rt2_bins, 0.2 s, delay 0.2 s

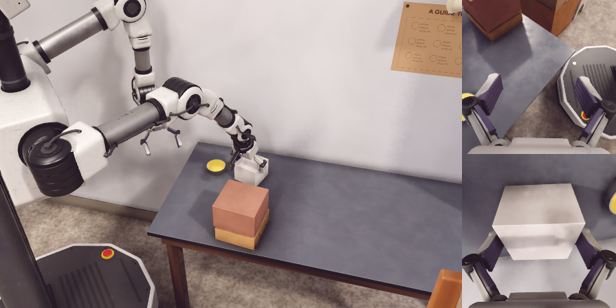R 705 -11 56, 30 16 -94, -47 88 0, 95. L 429 82 168, -8 -80 -60, -99 10 0, 96. Camera 30 -1159 1170, 36 69 -62, 88 -48 -2

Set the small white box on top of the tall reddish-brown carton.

0 129 129 125 128 128 128 2 128 128 128 128 128 128 0
